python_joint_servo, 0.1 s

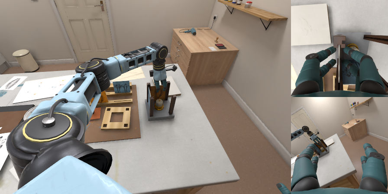R joints -28 25 16 142 80 -46 73, 425 -168 246, 72 68 -16, 57 -70 -43, 112, tips 19 -66 131, 19 66 131, -19 66 131, -19 -66 131. L joints 70 53 -68 65 80 -84 62, 576 402 129, 10 -7 -99, -61 -79 0, 16, tips 19 16 131, 19 -16 131, -19 -16 131, -19 16 131. Torso joints 789. Base. Head 45 45. Camera 111 58 622, 50 50 -70, 70 -71 0
right.servo_j([-0.483, 0.430, 0.279, 2.470, 1.388, -0.808, 1.274])
right.gripper.move(0.112)
right.move_thumb(0.019, -0.066, 0.131)
right.move_index(0.019, 0.066, 0.131)
right.move_middle(-0.019, 0.066, 0.131)
right.move_ring(-0.019, -0.066, 0.131)
left.servo_j([1.224, 0.932, -1.189, 1.136, 1.399, -1.460, 1.076])
left.gripper.move(0.016)
left.move_thumb(0.019, 0.016, 0.131)
left.move_index(0.019, -0.016, 0.131)
left.move_middle(-0.019, -0.016, 0.131)
left.move_ring(-0.019, 0.016, 0.131)
torso.move(0.789)
base.move(0.000, 0.000, 0.000)
head.move(0.780, 0.779)

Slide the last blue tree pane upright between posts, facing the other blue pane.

left.servo_j([1.238, 0.934, -1.188, 1.142, 1.401, -1.475, 1.080])
left.move_ring(-0.019, 0.017, 0.131)
head.move(0.779, 0.779)
